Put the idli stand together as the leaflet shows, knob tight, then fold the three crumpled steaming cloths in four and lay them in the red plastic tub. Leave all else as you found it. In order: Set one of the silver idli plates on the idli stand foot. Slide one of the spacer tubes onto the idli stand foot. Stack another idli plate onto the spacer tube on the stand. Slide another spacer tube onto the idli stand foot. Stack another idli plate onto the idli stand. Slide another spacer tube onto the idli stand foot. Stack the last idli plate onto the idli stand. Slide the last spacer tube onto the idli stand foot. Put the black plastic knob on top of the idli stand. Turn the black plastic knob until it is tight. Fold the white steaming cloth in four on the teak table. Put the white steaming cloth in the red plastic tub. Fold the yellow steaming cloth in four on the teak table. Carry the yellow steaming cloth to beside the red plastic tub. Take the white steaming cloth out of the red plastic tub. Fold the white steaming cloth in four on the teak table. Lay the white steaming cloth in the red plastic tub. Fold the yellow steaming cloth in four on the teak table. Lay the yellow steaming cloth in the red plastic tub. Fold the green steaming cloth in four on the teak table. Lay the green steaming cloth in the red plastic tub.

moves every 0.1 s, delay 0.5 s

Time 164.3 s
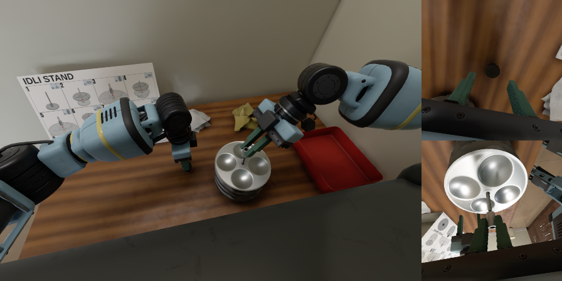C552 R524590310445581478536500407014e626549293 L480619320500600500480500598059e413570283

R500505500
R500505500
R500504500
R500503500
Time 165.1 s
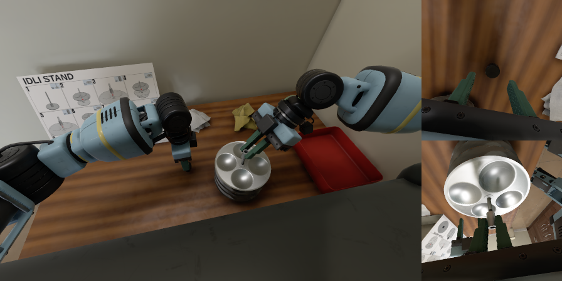C552 R524593310445581478536500407014e627551292 L480619320500600500480500598059e413570283

R500505500
R501508500
R501511500
R501515500
R501519500500500498500
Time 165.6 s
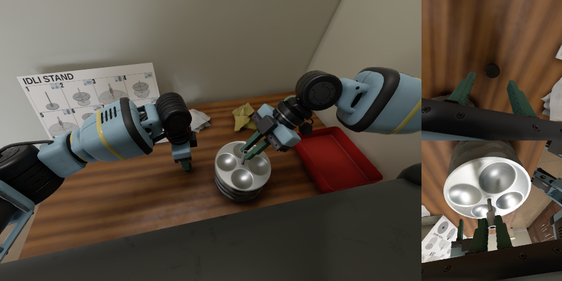C552 R524594310445581478536500407014e627551292 L480619320500600500480500598059e413570283

R500509501
R500505500
hold
hold
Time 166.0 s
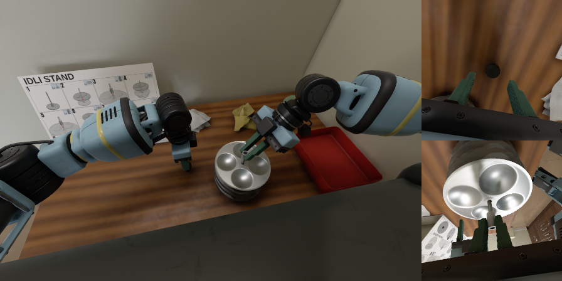C552 R525598310445580478536500407014e627553292 L480619320500600500480500598059e413570283

hold
R500501500
hold
R500501500
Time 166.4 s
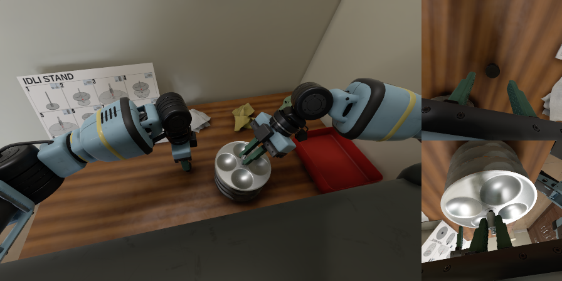C552 R525601310445581478536500407014e626554292 L480619320500600500480500598059e413569283

hold
hold
hold
R500500500500500500526
hold
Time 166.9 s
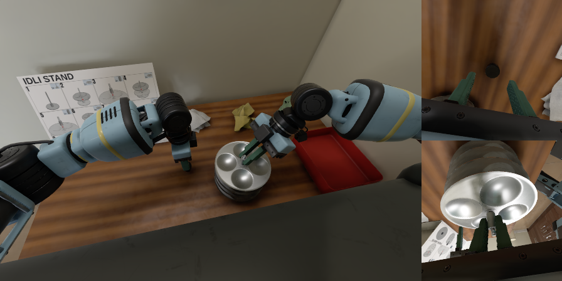C552 R525601310445581478536500407014e626554292 L480619320500600500480500598059e413569283

hold
hold
hold
hold
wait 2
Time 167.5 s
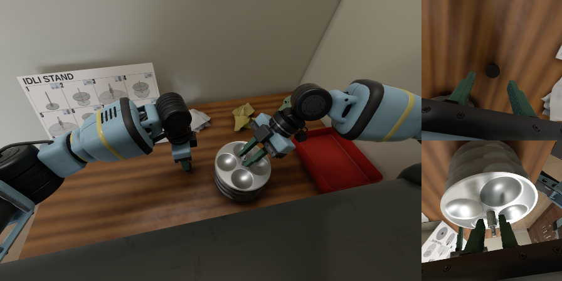C552 R525601310445581478536500407039e626554292 L480619320500600500480500598059e413570283

R503493501500500500503
R506486502500500500509
R510482503e505488496
R513482505500500499506
R516485507501503497500
R519491508502506494506
R522494508502507492500
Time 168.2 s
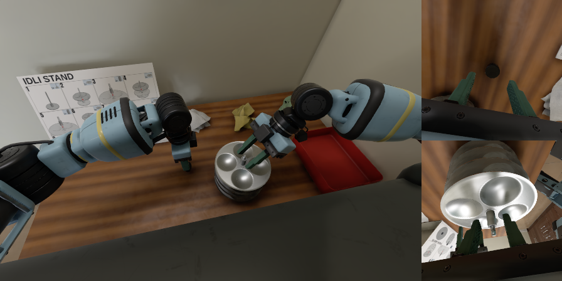C552 R525599310445581478536500407048e627553291 L480619320500600500480500598059e413569283

R524495510502508491506
R526497511503509490500
R527498511503509490503
R522499508502507492500
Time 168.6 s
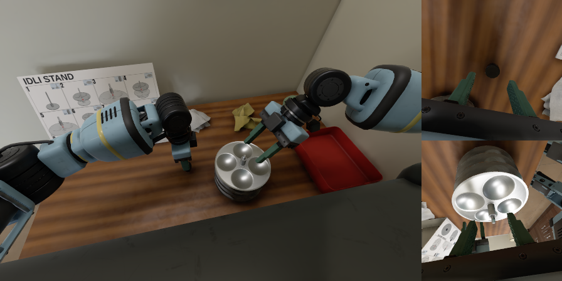C552 R532592313447583481533500406061e631548288 L480619320500600500480500598059e413570283

R515500505501504495500
R508500503
hold
hold
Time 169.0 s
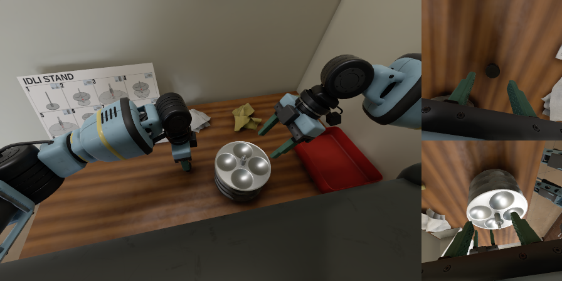C552 R543590317458590491521500402070e634545284 L480619320500600500480500598059e413570283

hold
L500504500500497500497
L499508501500494500500
L499512501500492500500
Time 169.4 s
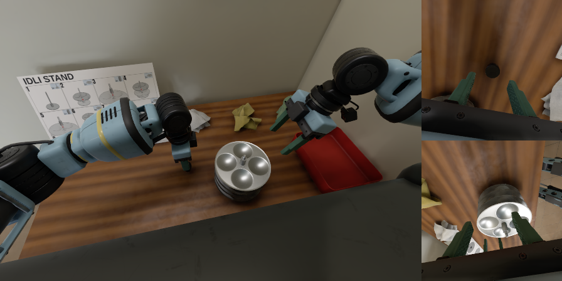C552 R548590319463593494516500401070e635544282 L480619320500600500480500598059e413570283

L499514501500490500495
L500516500500491500500
L500515500500493500497
L500516500500496500500
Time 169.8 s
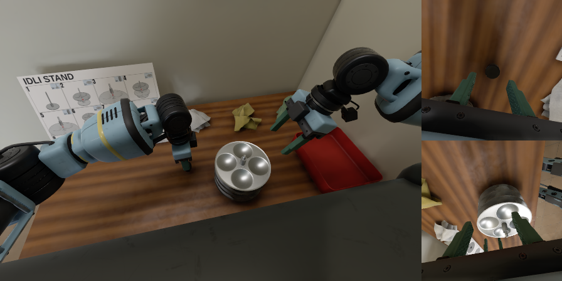C552 R548590319463593494516500401070e635544283 L480621320500600500476500597056e413571283

L500515500
L500511500
L500508500
hold
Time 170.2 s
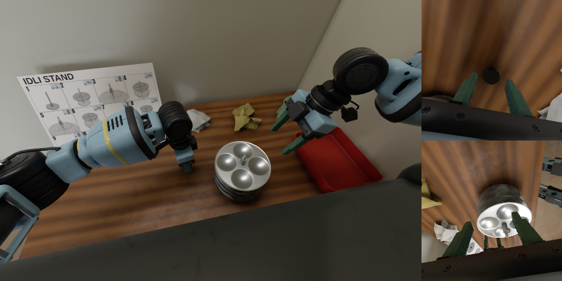C552 R548590319463593494516500401070e635544283 L480628320500600500463500593048e414574281

L500501500
hold
hold
L499500500500500500493
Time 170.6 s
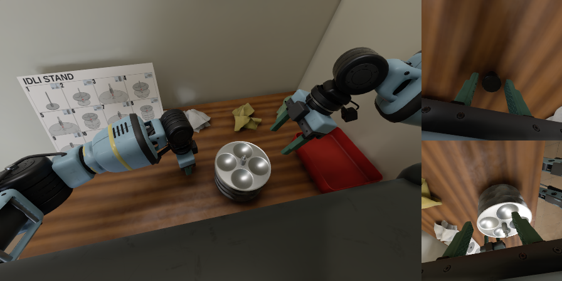C552 R548590319463593494516500401070e635544283 L480633320500600500462500593048e414577280

hold
hold
hold
hold
hold
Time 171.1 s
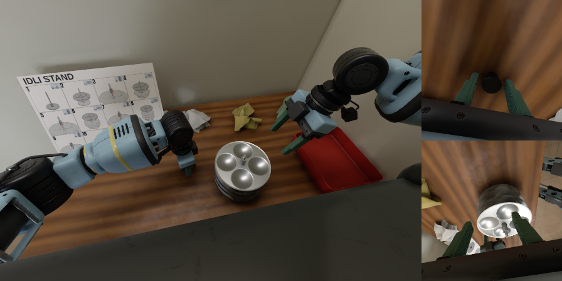C552 R548590319463593494516500401070e635544283 L480633320500600500462500593041e414577280

L500500500500500500460
hold
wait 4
L500491500
L500482500e498489504
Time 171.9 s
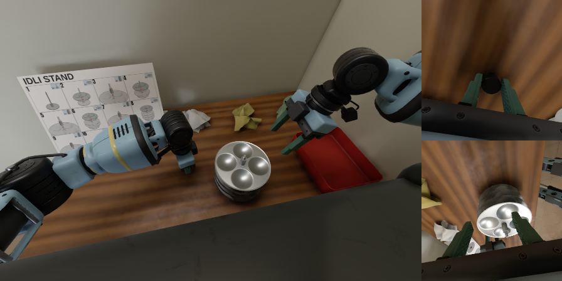C552 R548590319463593494516500401070e635544283 L480633320500600500462500593033e414577280

R500500500 L500475500e497485506
L500471499
L500468499
L501466500500501501500
L505466498499502501500
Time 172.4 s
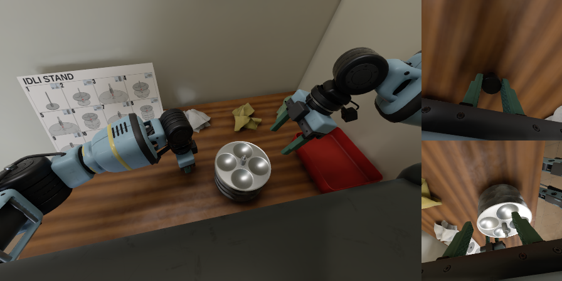C552 R548590319463593494516500401070e635544283 L480629320500600500462500593032e413575281

L510464497500503500500e505477510
L514464496500504500500e506470512
L517465495500503500500e509467512
L519469494499503500500e512469510
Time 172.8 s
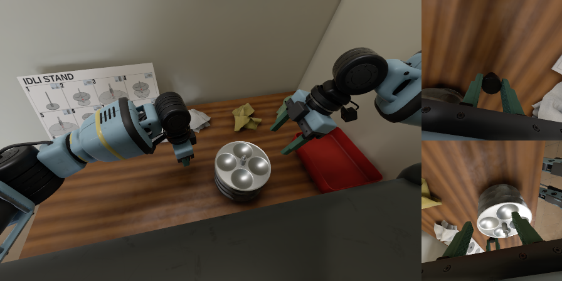C552 R548590319463593494516500401070e635544283 L480615320500600500463500593032e413568284

L520473494499503500500e515475508
L521479494500503500500e516479507
L523485494500504500500e517480507
L528488493500505500500e522484507
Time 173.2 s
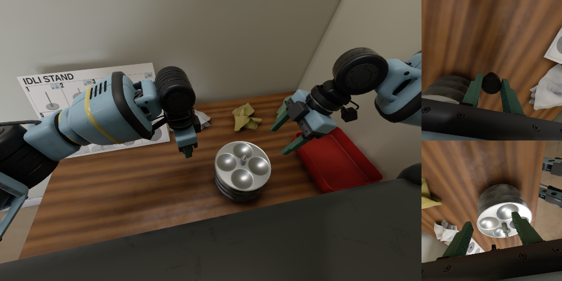C552 R548590319463593494516500401070e635544283 L486599318499600500467499595032e416556288

L533489493500505499500e528490506
L537490493500506499500e533492505
L539492493500506500500
L537494493501505500500
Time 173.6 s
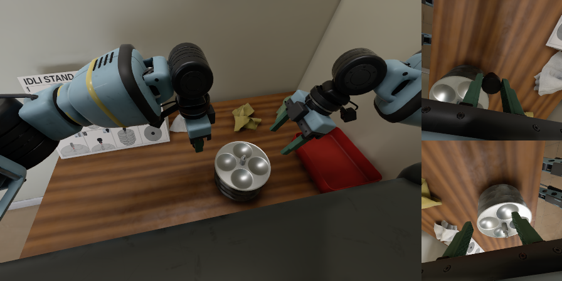C552 R548591320463593494516500401070e635544283 L495590316499600500472500596032e423546292

L534495493501505500500
L528497494500505500500
L520501495500504500500
L512507496
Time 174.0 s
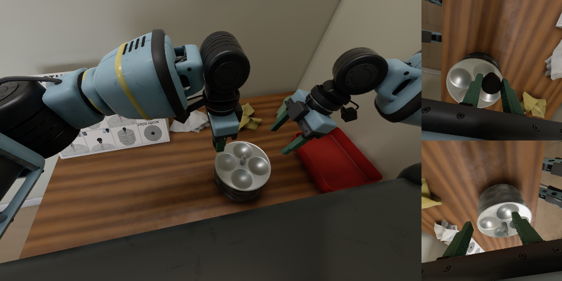C552 R548591319463593494516500401070e635544283 L511586313499600499481500598032e437542294

L507511498
L503508499500500499500
hold
hold
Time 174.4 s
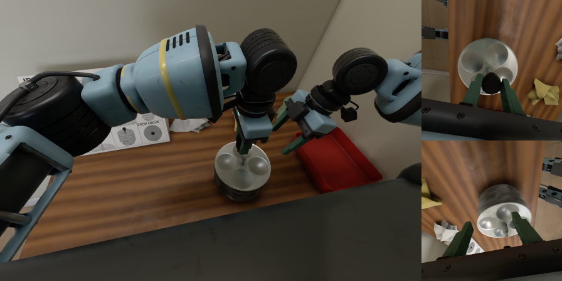C552 R548591319463593494516500401070e635544283 L523585310499600500488500599032e449541294

hold
R499500507500497500500
R498500515500493500500
R496500522500489500500 L500500501
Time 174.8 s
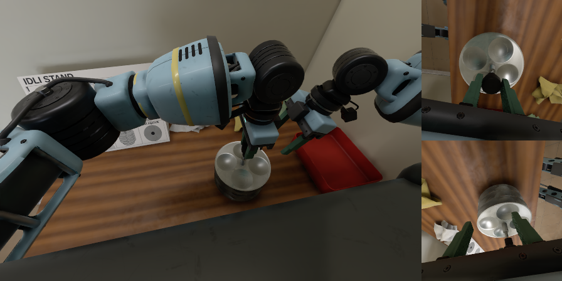C552 R548590319463593494516500401070e635544283 L525588309500600500488500599032e450543294

R496500527500486500500
R495500529500485501500e481500523
R495500530500484501500
R495499531500484500500
